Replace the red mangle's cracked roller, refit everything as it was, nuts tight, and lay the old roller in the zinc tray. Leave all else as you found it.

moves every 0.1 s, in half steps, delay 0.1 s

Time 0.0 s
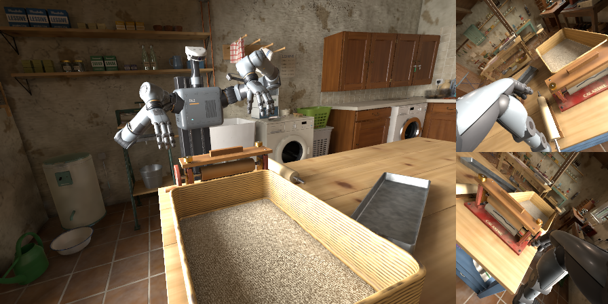C516 R435544451500600501547500412096t517487622i529606624m506607625r482607621e364548514 L529521475500600500454500589096t517513622i529394623m506393625r482393621e566488572

hold
R500496500 L500496500
R500490500e500490500 L500488500e500490500
R500478500e498478501 L500478500e500478500
R498468501e499466503 L500468500e500466500
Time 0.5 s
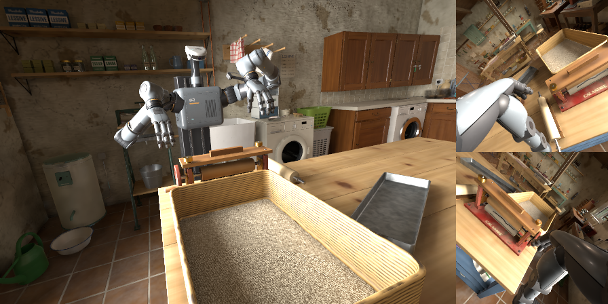C516 R435542451500600501547500412096t517487622i529606624m506607625r482607621e364547514 L529519475500600500454500589096t517513622i529394623m506393625r482393621e566487572

R498460501e500460500 L498460501e500460500
R500452500e502456496 L498450501e500456500
R500448500e501454494 L500450500e500456500
R501450502e502456496 L500452500e500456500
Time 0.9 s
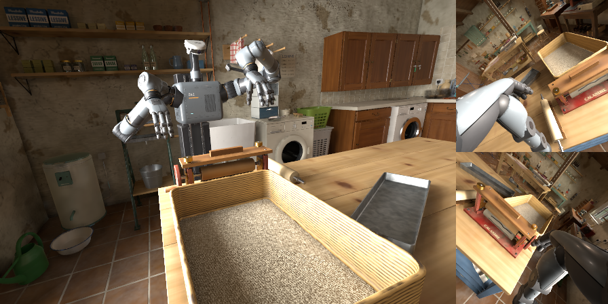C516 R435533451500600501547500412096t517487622i529606624m506607625r482607621e364539514 L529510475500600499454501589096t517513622i529394623m506393625r482393621e565479572

R501456502e502458499 L501456502e500458500
R500458500e500458500 L501456502e500458500
R500460500e498458501 L500462500e500458500
R500460500e500458500 L500460500e500458500
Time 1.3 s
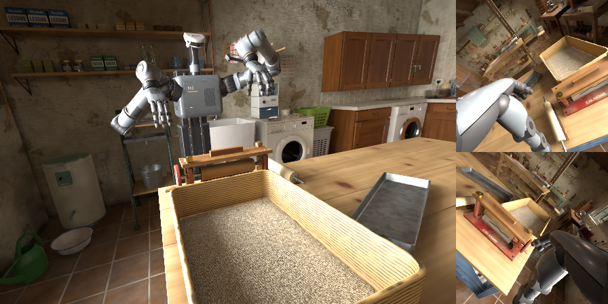C516 R435523451500600501547500412096t517487622i529606624m506607625r482607621e364530513 L529500475500600500454500589096t517513622i529394623m506393625r482393621e565469572

R500462500e500460500 L500460500e500460500
R500462500e500462500 L500462500e500462500
R500462500e500462500 L500464500e500462500
R500460500e500460500 L500460500e500460500
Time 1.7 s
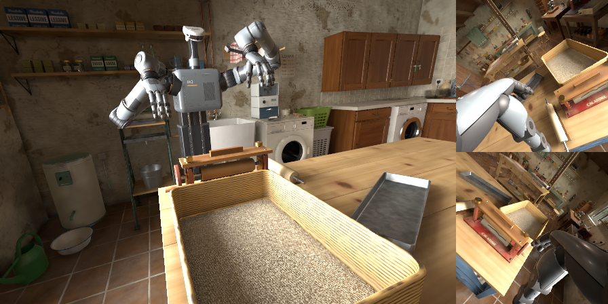C516 R435515451500600501547501412096t517487622i529606624m506607625r482607621e364521513 L529492475500600500454500589096t517513622i529394623m506393625r482393621e565461572

R500460500e501460502 L500460500e500460500
R501456502e500458500 L498456501e500458500
R501458502e500458500 L498458501e500458500
R500460500e500458500 L500460500e500458500
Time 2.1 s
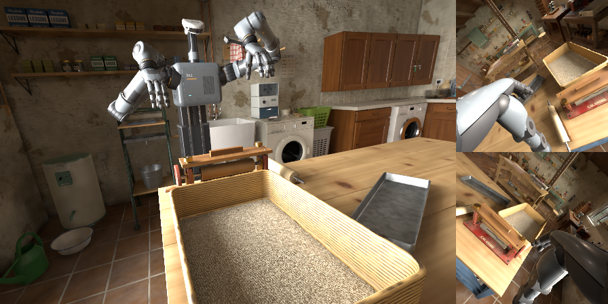C516 R435506451500600501547500412096t517487622i529606624m506607625r482607621e364512513 L529483475500600500454500589096t517513622i529394623m506393625r482393621e565452572

R500460500e500460500 L501460502e501460502
R500460500e500460500 L501460502e501460502
R500458500e500460500 L500458500e500460500
R498458501e500460500 L500460500e500460500
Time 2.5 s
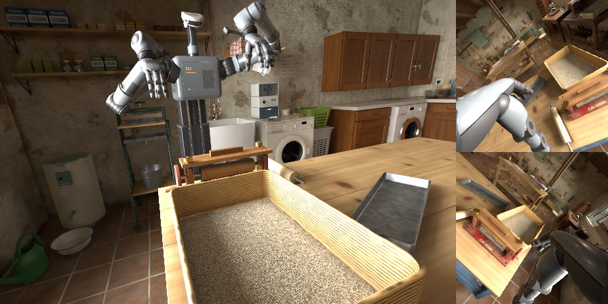C516 R435497451500600501547500412096t517487622i529606624m506607625r482607621e364504513 L529474475500600500454500589096t517513622i529394623m506393625r482393621e565443572

R498464501e499462503 L500464500e500462500
R500474500e497466507 L500474500e503464501
R500486500e499478506 L500484500e503478501
hold
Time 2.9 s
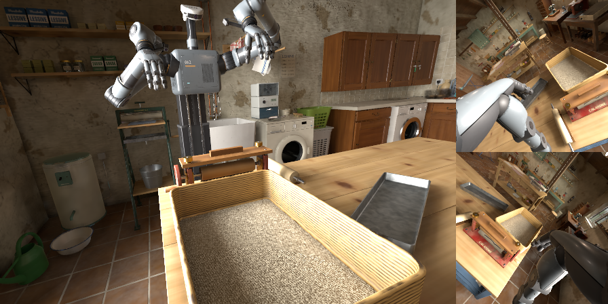C516 R435490451500600501547500412096t517487622i529606624m506607625r482607621e364496514 L529468475500600500454500589096t517513622i529394623m506393625r482393621e565435572

hold
R502498499
hold
hold
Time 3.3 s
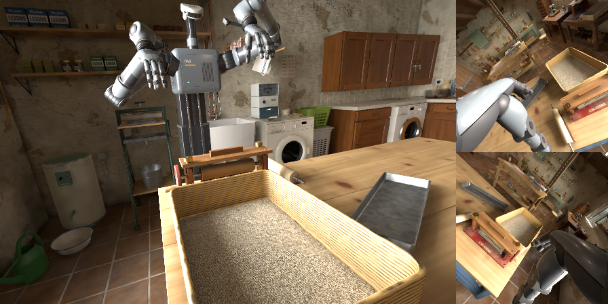C516 R435490451500600501547500412096t517487622i529606623m506607625r482607621e364495514 L529468475500600500454500589096t517513622i529394623m506393625r482393621e566434572

B502500499
B509500497
B520500494
B532500490
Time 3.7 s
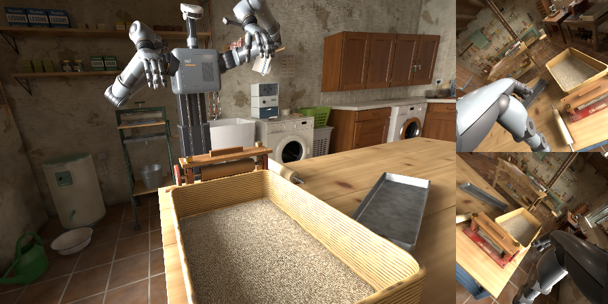C516 R435490450500600500546500411096t517487622i529606624m506607625r482607621e364495513 L529467474500600499454501589096t517513622i529394623m506393625r482393621e566434571

B543499487
B551499484
B557499483
R499500498 B560499483
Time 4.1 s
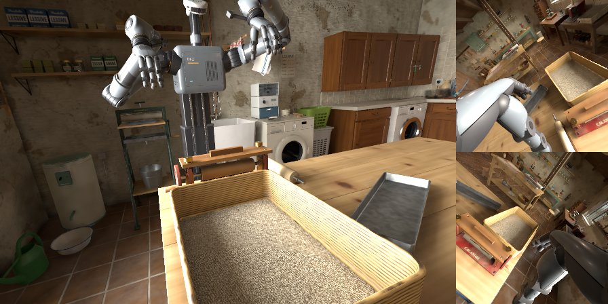C516 R438490432500600500543500409096t517487622i529606623m506607625r482607621e369495501 L533467452500600500458501591096t517513622i529394623m506393625r482393621e572434551

B560499482
B558499483
B554499485
B548499487
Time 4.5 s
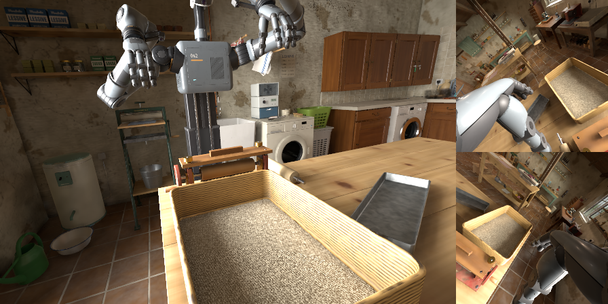C516 R440490410500600501538501407096t517487622i529606623m506607625r482607621e375495482 L536468425500600500462500593096t517513622i529394623m506393625r482393621e581434521

B538500489
B527500493
B515500495
hold
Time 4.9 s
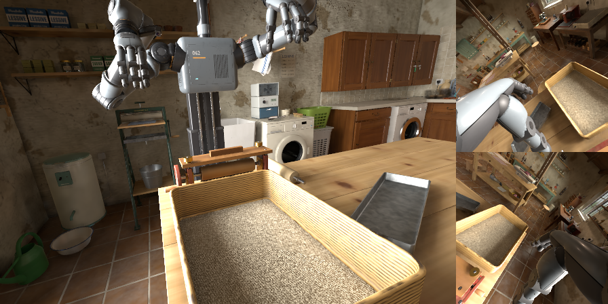C516 R441491396500600501535501406096t517487622i529606623m506607625r482607621e378495469 L538468408500600500465500594096t517513622i529394623m506393625r482393621e585434502

hold
hold
hold
hold
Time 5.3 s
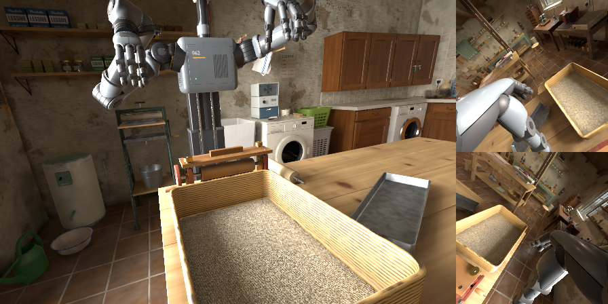C516 R440490397500600500535500406096t517487622i529606623m506607625r482607621e378495469 L537467410500600499465501594096t517513622i529394623m506393625r482393621e586434500

hold
L497502499499500503500
L489502502497498507500
L481506503496496512500
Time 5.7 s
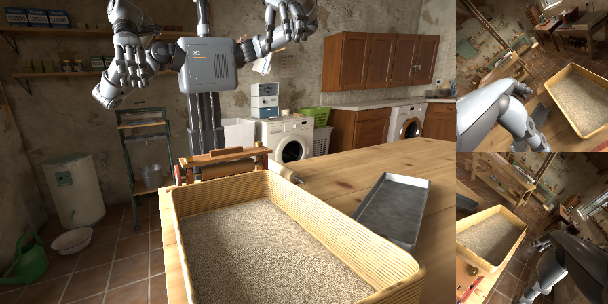C516 R441490396500600501535501406096t517487622i529606623m506607625r482607621e378495469 L536468408499600499465500594096t517513622i529394623m506393625r482393621e586434500

L471512500495496522500
L462518496494494530500e507516503
L452518496495490539500e509518506
L442516500496486548500e508522504
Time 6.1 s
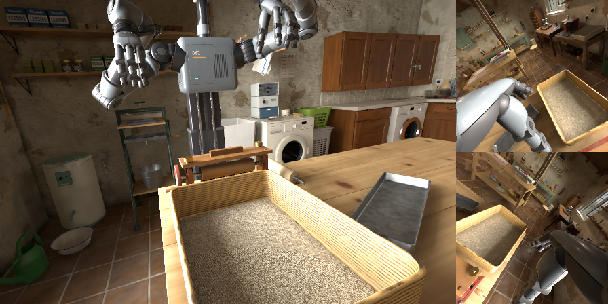C516 R441490397500600501535500406096t517487622i529606623m506607625r482607621e378495469 L529470408481598495461497592096t517513622i529394623m506393625r482393621e587437500

L433512503495484558500e509528506
L428508507497480564500e515536512
L426502511501478574500e513536513
L425494513506474582500e514542515
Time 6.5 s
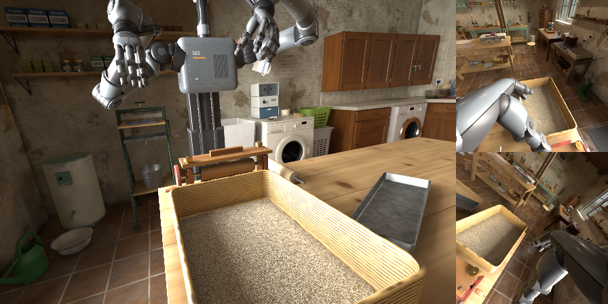C516 R441490397500600501535500406096t517487622i529606623m506607625r482607621e378495468 L513472409442581488454481587096t517513622i529394623m506393625r482393621e589443502

L431484514513472589500e512544514
Re499496503 L436472516519470598500e515544519
L445464519526468605500e515546523
Re499496503 L457450521533466612500
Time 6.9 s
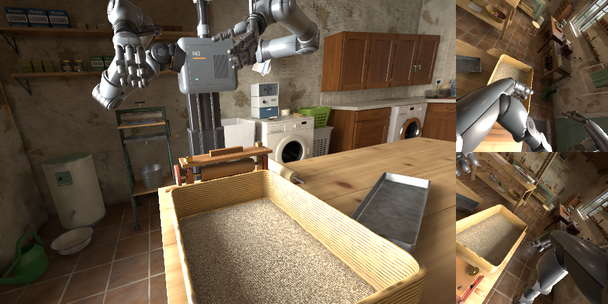C516 R441490397500600501535500406096t517487622i529606623m506607625r482607621e378495468 L497466411407529477464442573096t517513622i529394623m506393625r482393621e591451505

L468444521544468622500
L483430518552472634500
L505432511562474641500e500568522
L531438499567476645500e497558521
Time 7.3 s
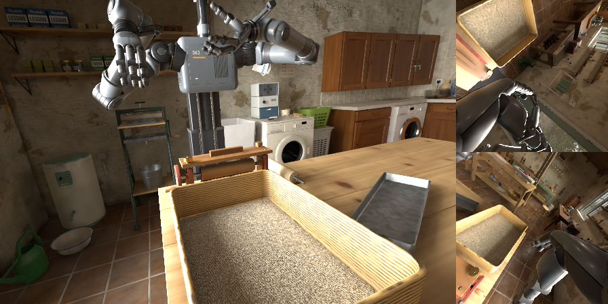C516 R441490397500600501535500406096t517487622i529606623m506607625r482607621e378495469 L492451415423457453522413543096t517513622i529394623m506393625r482393621e593463510

L553460487569476646500
L574492478573474644500
L586526475575472640500
L590562477576468634500e488558525
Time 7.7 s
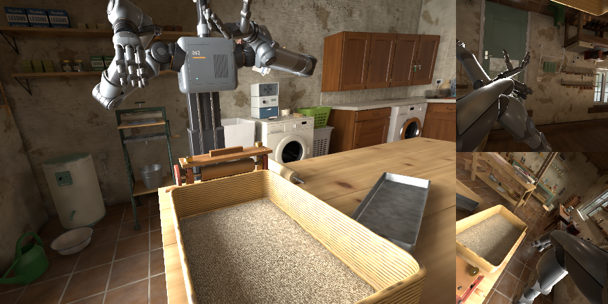C516 R441490397500600501535500406096t517487622i529606623m506607625r482607621e378495469 L507444410495448415591463518096t517513622i529394623m506393625r482393621e593475515

L586596485577466629500e489552527
L575622498576462620500e485552529
L559640514574460609500e484550530
L541646533572460599500e484546530
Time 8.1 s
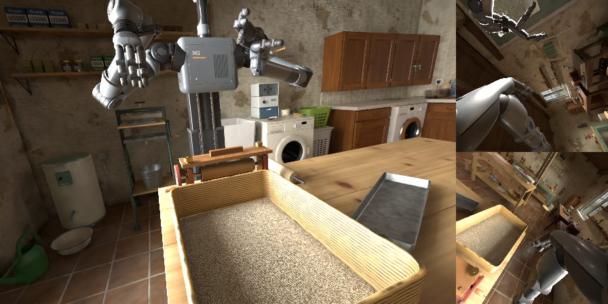C516 R441490397500600501535500406096t517487622i529606623m506607625r482607621e378495468 L526468407538520410584534542096t517513622i529394623m506393625r482393621e590487520

L525646548571458587500e484542527
L512636562568460575500e483538525
L500624569563462564500e483532525
L492608572558464553500e485528524
